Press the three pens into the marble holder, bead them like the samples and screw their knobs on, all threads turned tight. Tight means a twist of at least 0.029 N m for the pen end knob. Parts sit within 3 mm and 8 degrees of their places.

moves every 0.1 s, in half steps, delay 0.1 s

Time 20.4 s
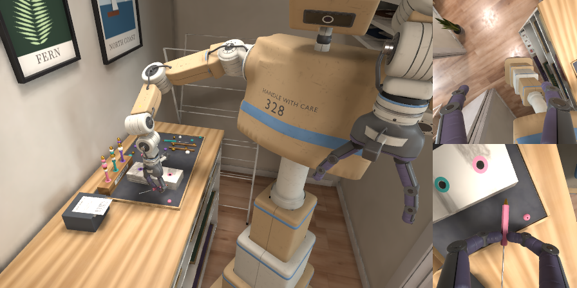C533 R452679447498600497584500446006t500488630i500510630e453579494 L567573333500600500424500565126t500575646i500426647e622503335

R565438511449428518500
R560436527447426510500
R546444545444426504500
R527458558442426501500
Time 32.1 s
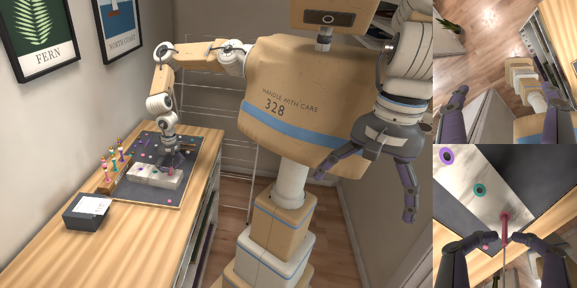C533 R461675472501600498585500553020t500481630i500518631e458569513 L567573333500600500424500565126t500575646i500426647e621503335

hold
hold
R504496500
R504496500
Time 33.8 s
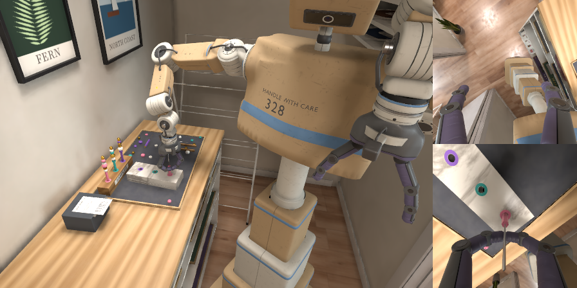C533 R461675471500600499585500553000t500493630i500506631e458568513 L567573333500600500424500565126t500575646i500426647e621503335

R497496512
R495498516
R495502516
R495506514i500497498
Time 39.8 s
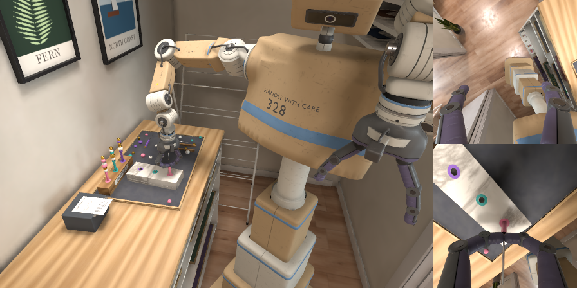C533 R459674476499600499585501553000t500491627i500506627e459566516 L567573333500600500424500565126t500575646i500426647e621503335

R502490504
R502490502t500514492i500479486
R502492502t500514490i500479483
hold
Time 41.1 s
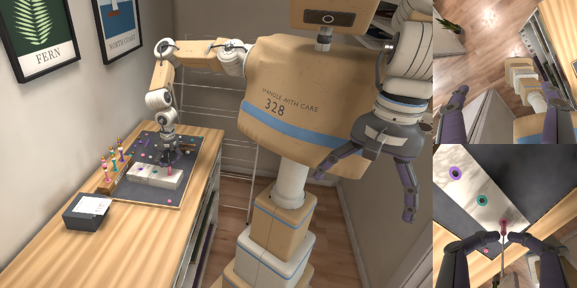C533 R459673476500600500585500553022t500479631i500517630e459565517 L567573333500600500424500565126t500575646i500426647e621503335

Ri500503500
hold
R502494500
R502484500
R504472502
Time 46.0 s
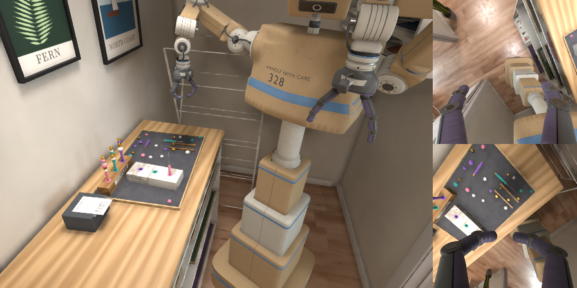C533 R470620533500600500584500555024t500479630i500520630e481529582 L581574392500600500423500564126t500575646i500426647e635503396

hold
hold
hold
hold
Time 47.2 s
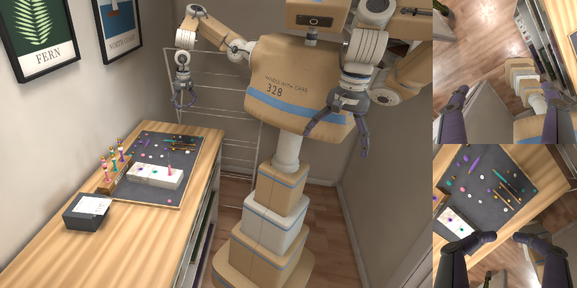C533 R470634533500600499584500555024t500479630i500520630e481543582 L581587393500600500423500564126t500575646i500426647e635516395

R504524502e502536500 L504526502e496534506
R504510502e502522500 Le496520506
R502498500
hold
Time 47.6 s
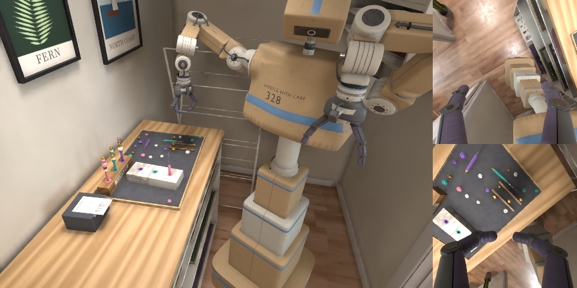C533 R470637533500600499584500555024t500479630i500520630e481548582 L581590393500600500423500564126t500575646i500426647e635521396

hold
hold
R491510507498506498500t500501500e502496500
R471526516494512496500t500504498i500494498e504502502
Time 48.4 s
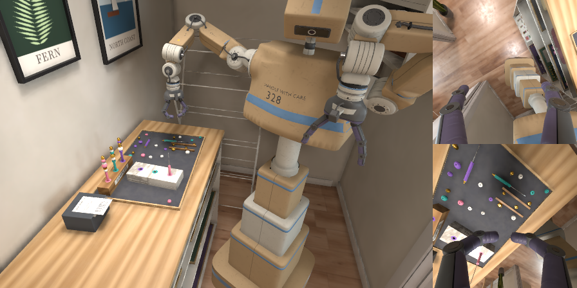C533 R453653540505599489594499535015t500483629i500515629e480553583 L581591393500600500423500564126t500575646i500426647e635521396

R405582546482536497500t500498501i500503502
R405584548482536499500
R407584545484536501500
R409582543484536501500
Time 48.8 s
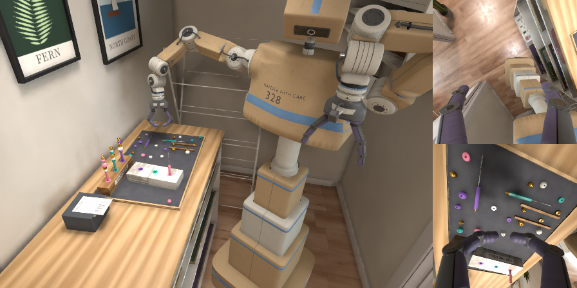C533 R432671550503597475600499509018t500482630i500517631e474569580 L581591393500600500423500564126t500575646i500426647e636521396

R425572536486530503500
R444564528488524503500
R463552517492516503500e479584439
R480532504496508502500e484550449
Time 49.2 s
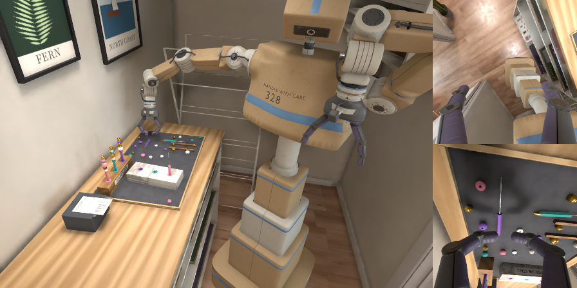C533 R418686557498594466600499491019t500482630i500517631e469590570 L581591393500600500423500564126t500575646i500426647e636521396

R492514499e492526469
R500504500
hold
hold
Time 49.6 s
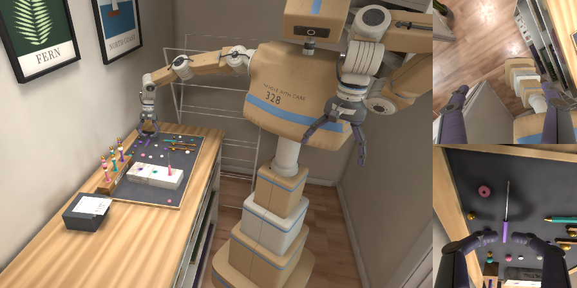C533 R417688557497594466600500490019t500482630i500517631e468594566 L581591393500600500423500564126t500575646i500426647e636521396

hold
hold
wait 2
R506496500
hold
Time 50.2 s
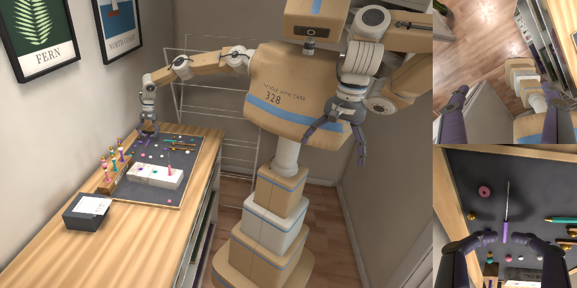C533 R417689557497594466600500490019t500482630i500517631e468594566 L581591393500600500423500564126t500575646i500426647e636521396

hold
hold
R506506498500502500500
R506518496
R506524496500502502500
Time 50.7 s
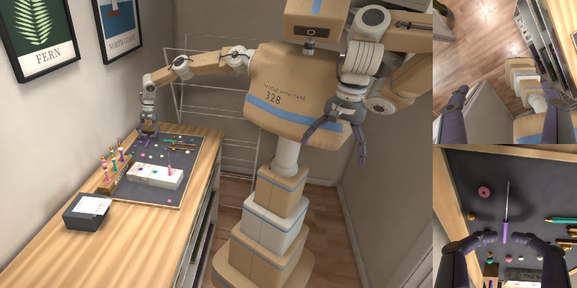C533 R417690557497594466599500489019t500482630i500517631e468596565 L581591393500600500423500564126t500575646i500426647e636521396

R504522498500502502500
R504518500
R504512500
hold
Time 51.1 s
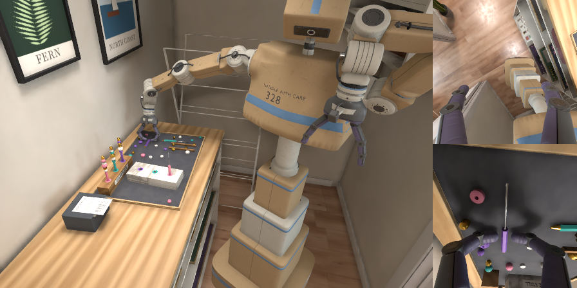C533 R417695556496594466599500488019t500482630i500517631e468600562 L581591393500600500423500564126t500575646i500426647e636521396

hold
hold
Rt500506501i500496501
hold
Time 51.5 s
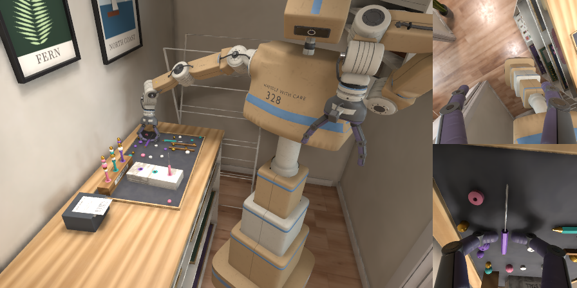C533 R417695556496594466599500488018t500483630i500518630e468600561 L581591393500600500423500564126t500575646i500426647e635521396

Ri500495500
Rt500503500i500495500
Rt500503500i500495500
Ri500495500
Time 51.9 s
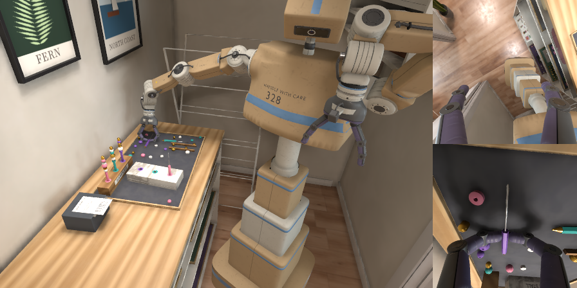C533 R417695556496594466599500488008t500488630i500513630e468600561 L581591393500600500423500564126t500575646i500426647e635521396

Rt500503500i500498500
Rt500499499i500498499
Rt500500499i500497498
R506494500t500501499i500496498
R506484500i500497499
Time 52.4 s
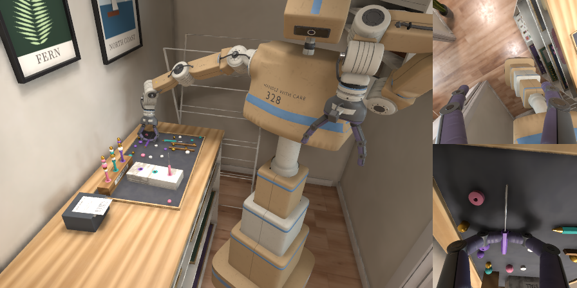C533 R417696556496594466599500488007t500488629i500511630e468600562 L581591393500600500423500564126t500575646i500426647e636521396

R506472498502498500500
R503460492504494500500
R504456474510478499500
R504456454520462500500
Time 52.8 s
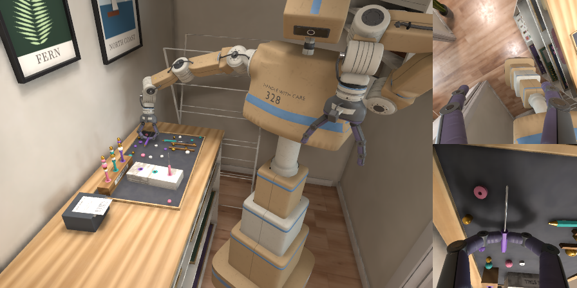C533 R417690555497595468600500492006t500488629i500511630e467593564 L581591393500600500423500564126t500575646i500426647e636521396

R505456431530444504500
R506458417537432507500
R505456411539426511500
R505456413537424517500
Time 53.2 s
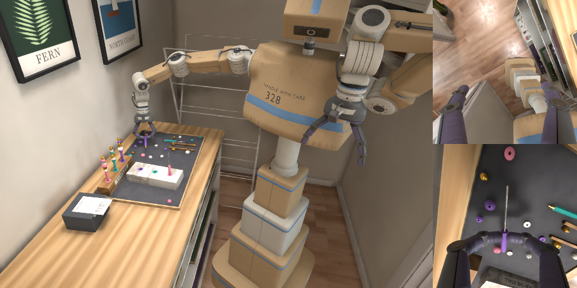C533 R417681540502600492593501537006t500488629i500511630e462586556 L581591393500600500423500564126t500575646i500426647e636521396

R507458413534426523500
R507458411530426528500
R507460415524426530500
R506462417521426534500
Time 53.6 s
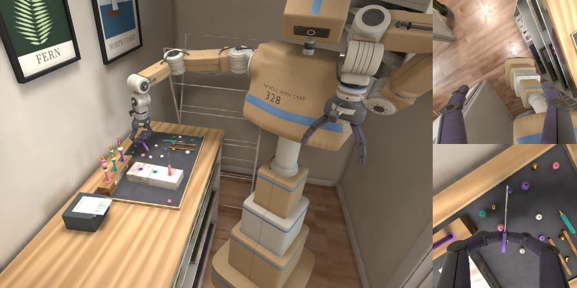C533 R417673521482597513558501581006t500488629i500511630e460582550 L581591393500600500423500564126t500575646i500426647e636521396

R505462415515424539500
R506464417509426539500
R502472420503428540500
R496482418497426540500
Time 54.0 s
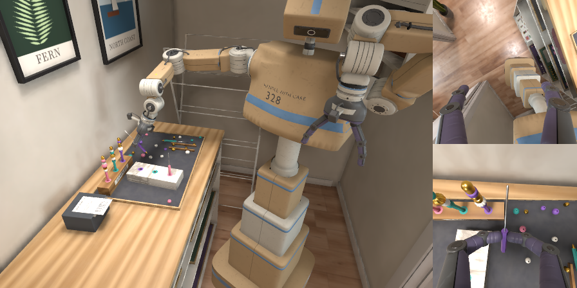C533 R416665502449586502504500600006t500488629i500511630e460582550 L581591393500600500423500564126t500575646i500426647e636521396

R492494422493430537500
R489502431489436533500
R492510454488452525500t500502499
R498514476489468517500
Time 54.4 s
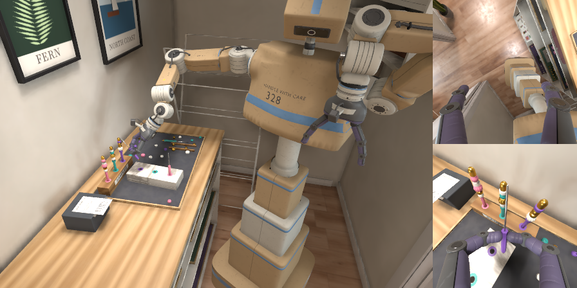C533 R414665485436570470456499590006t500488629i500510630e462585557 L581591393500600500423500564126t500575646i500426647e636521396

R503514492493484509500
R504510502
R504504504
hold
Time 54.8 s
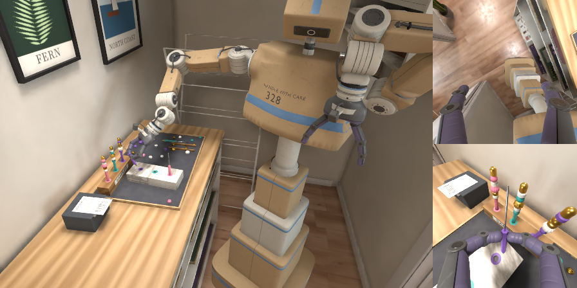C533 R414668483436566460447500585006t500488629i500511630e463587559 L581591393500600500423500564126t500575646i500426647e636521396

hold
hold
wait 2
R500498500
hold
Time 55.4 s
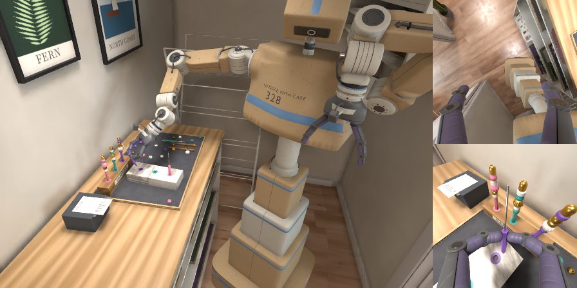C533 R414668483436566460447500585006t500488629i500511630e463587559 L581591393500600500423500564126t500575646i500426647e636521396

hold
hold
R510496497502500500500
R517496493502500498500
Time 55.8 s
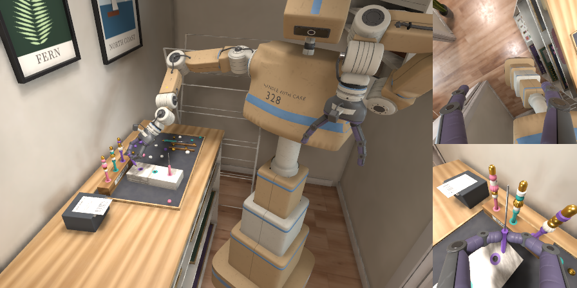C533 R415668483436566461447500585006t500488629i500511630e463587558 L581591393500600500423500564126t500575646i500426647e636521396

R521496488502500496500
R519498488504500496500
R515504493504500496500
R512510501
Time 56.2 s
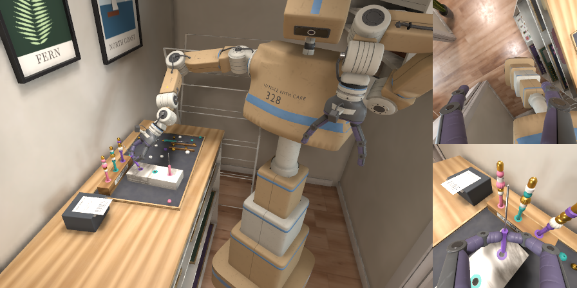C533 R418669481438569462447500585006t500488629i500511630e462587556 L581591393500600500423500564126t500575646i500426647e636521396

R510512505
R508512505
R508510503
R508510501
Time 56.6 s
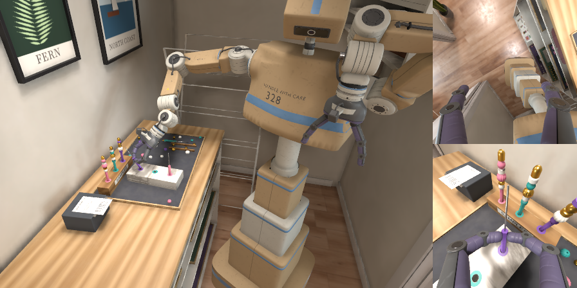C533 R420672482438569462447500585006t500488629i500511630e463588556 L581591393500600500423500564126t500575646i500426647e636521396

R502506498
R496502496
R494502494
R494502496
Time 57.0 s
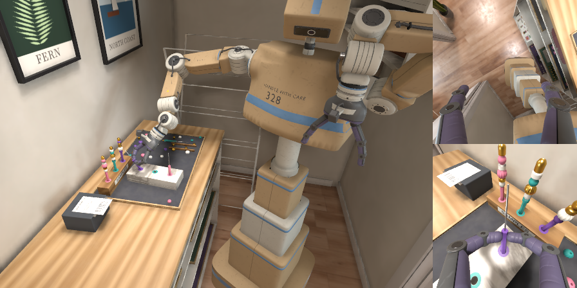C533 R418674481439569462447500585006t500488629i500511630e462589554 L581591393500600500423500564126t500575646i500426647e636521396

R500500498
R506498502
R508496503
R510496505
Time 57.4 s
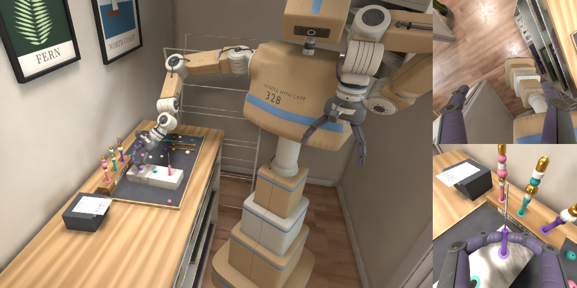C533 R419674481438569462447500585005t500488629i500511630e462590554 L581591393500600500423500564126t500575646i500426647e636521396

R513496507
R515496507
R515496507
R515496509
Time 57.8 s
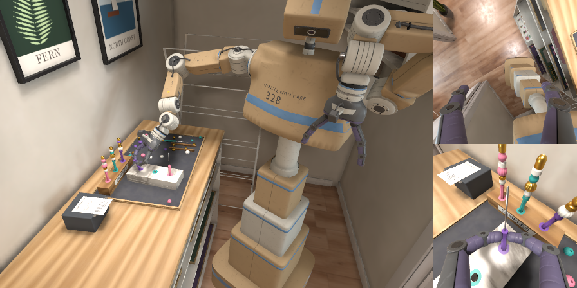C533 R421674482439569462447500585006t500488629i500511630e463589556 L581591393500600500423500564126t500575646i500426647e636521396

R515500509
R513502507
R510502503
hold
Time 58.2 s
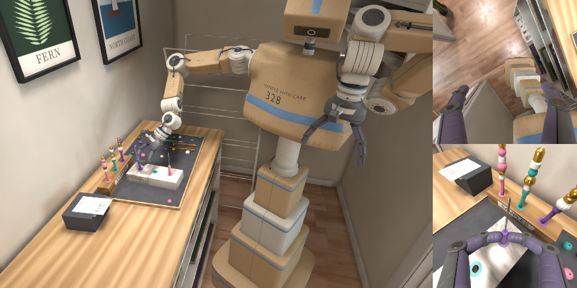C533 R423675483438569462447500585006t500488629i500511630e463590557 L581591393500600500423500564126t500575646i500426647e636521396

hold
hold
Rt500501500i500499500
Rt500500499i500499500
Rt500498500i500502500
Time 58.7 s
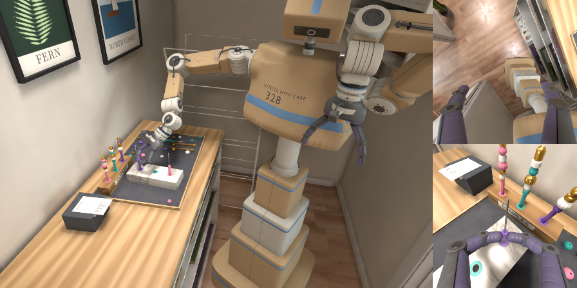C533 R423675483438569462447500585006t500488630i500511630e463590557 L581591393500600500423500564126t500575646i500426647e636521396

Rt500495500i500505500
Rt500491501i500510500
hold
hold
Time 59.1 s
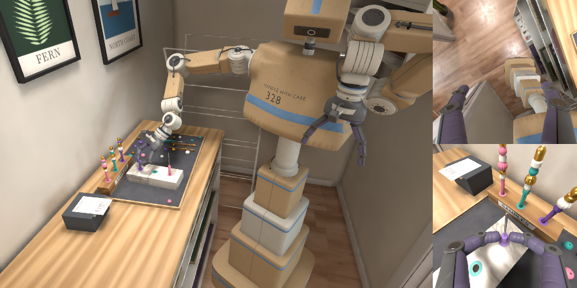C533 R423675483438569462447500585019t500482630i500517630e463590557 L581591393500600500423500564126t500575646i500426647e636521396

hold
Rt500499500
hold
hold
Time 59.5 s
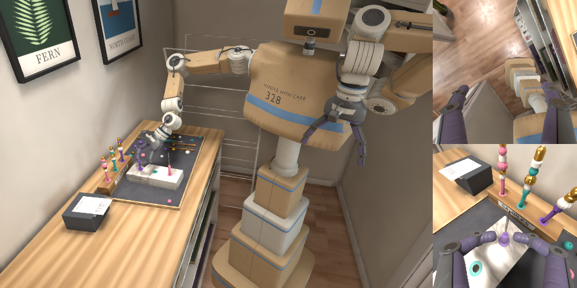C533 R423675483438569462447500585026t500478630i500521630e463590557 L581591393500600500423500564126t500575646i500426647e636521396

hold
R502494500502500496500
R502492500509500485500
R502490498520498468500e485472465
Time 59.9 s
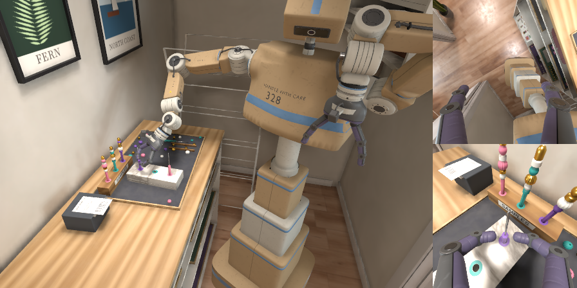C533 R423675483441571463447500585026t500478630i500521630e463588556 L581591393500600500423500564126t500575646i500426647e636521396

R500488498530498451500e479466435
R498486504540502443500e479470409
R500486504541502441500e485474385
R504486502536502443500e495474364
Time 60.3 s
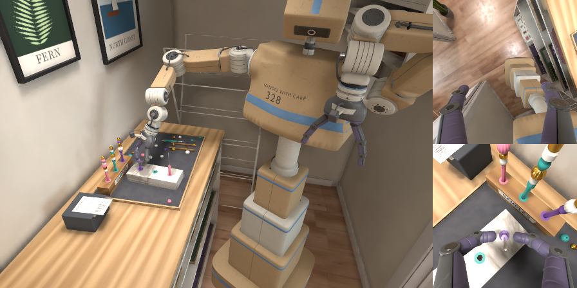C533 R423674484470594481446500584026t500478630i500521630e459582540 L581591393500600500423500564126t500575646i500426647e636521396

R504486500529502456500e507482365
R502484498520502470500e515496380
R502488500511502485500
R504494500504500496500
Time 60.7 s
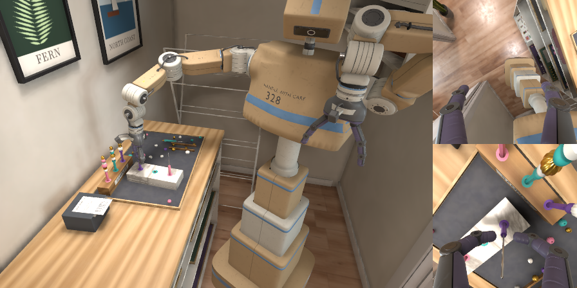C533 R424672484499600499447500585026t500478630i500521630e461580518 L581591393500600500423500564126t500575646i500426647e636521396

hold
hold
hold
hold
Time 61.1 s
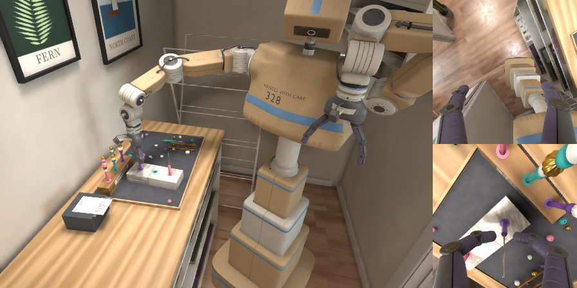C533 R424672484500600500447500585026t500478630i500521630e461580517 L581591393500600500423500564126t500575646i500426647e636521396

R504496504t500506500i500495500
R506496506
Ri500495500
Rt500503500i500495500
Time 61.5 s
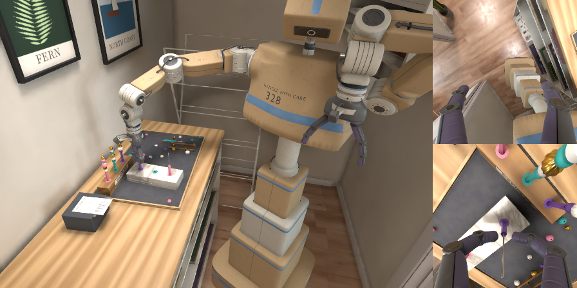C533 R424672484500600500447500585017t500483630i500517631e461580518 L581591393500600500423500564126t500575646i500426647e636521396

Ri500495500
Rt500503500i500495500
Rt500503500i500495500
Rt500504500i500495500
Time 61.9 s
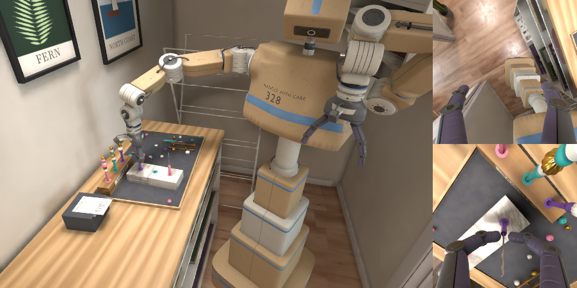C533 R424672484500600500447500585008t500486630i500511631e461580518 L581591393500600500423500564126t500575646i500426647e636521396

Rt500504500i500495500
Rt500504500i500495500
Rt500504500
Rt500500499i500498499
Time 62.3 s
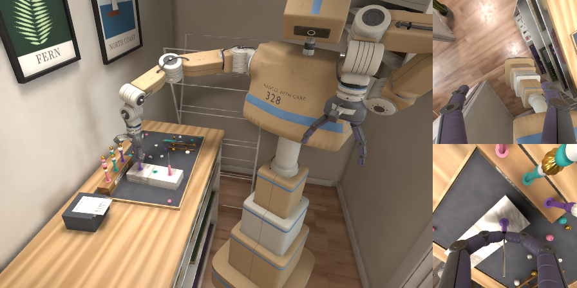C533 R424672484500600500447500585000t500491631i500507631e461580518 L581591393500600500423500564126t500575646i500426647e636521396

Rt500502497i500494496
Rt500504496i500491493
Rt500505496i500491494
Rt500506497i500491495
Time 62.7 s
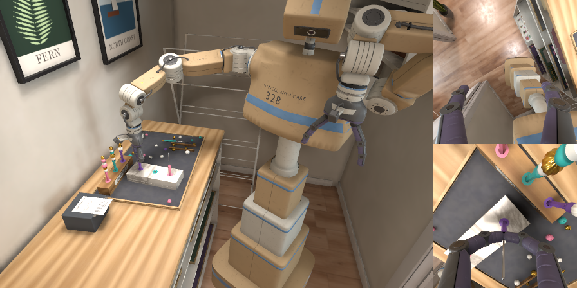C533 R424672484500600500447500585000t500491629i500505630e461580518 L581591393500600500423500564126t500575646i500426647e636521396

hold
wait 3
R506496502
hold
hold
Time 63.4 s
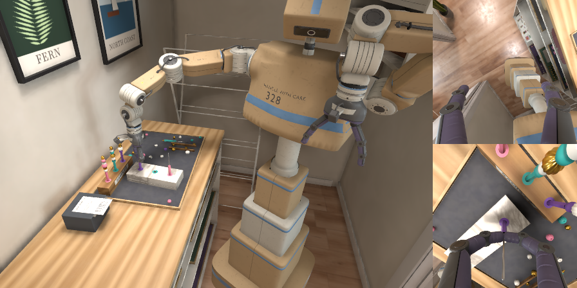C533 R424672484500600500447500585000t500491629i500505630e460580518 L581591393500600500423500564126t500575646i500426647e636521396

hold
Rt500509494i500486490
R502500502t500513491i500480485
R502508502i500479484
R504514502t500514491
R506522502
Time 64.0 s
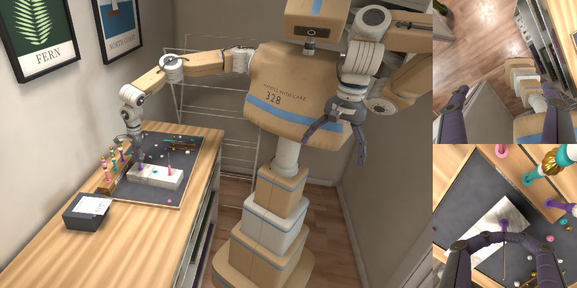C533 R424673484500600500447500585000t500492629i500506629e461580517 L581591393500600500423500564126t500575646i500426647e636521396

R504528504
R504526504
hold
R504522506
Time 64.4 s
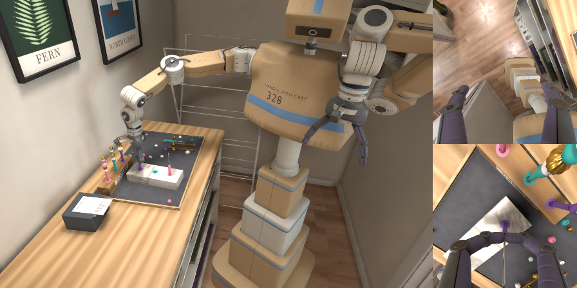C533 R424674484500600500447500585000t500492627i500507628e461582516 L582591393500600500423500564126t500575646i500426647e635521396

R504520506
R504506506
R504492506 L498498504
R504492506
hold
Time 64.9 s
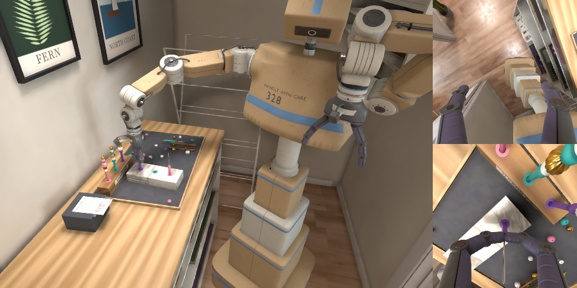C533 R424673484500600500447500585000t500492629i500506630e461580517 L581591393500600500423500564126t500575646i500426647e635521396

R506494504
hold
Rt500511492i500483488
Rt500504497i500494496
Rt500499500i500501500
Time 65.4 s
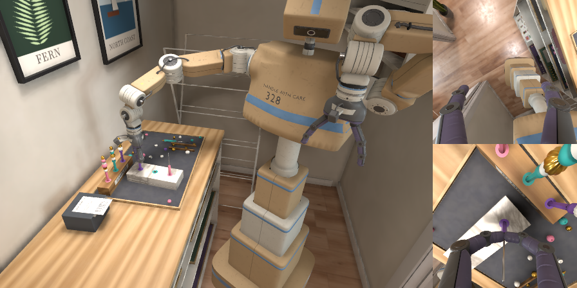C533 R424673484500600500447500585000t500492630i500506630e461580518 L581591393500600500423500564126t500575646i500426647e636521396

Rt500497500i500503500
Rt500495500i500505500
Rt500489500i500512500
Rt500491500i500510500
Rt500496500
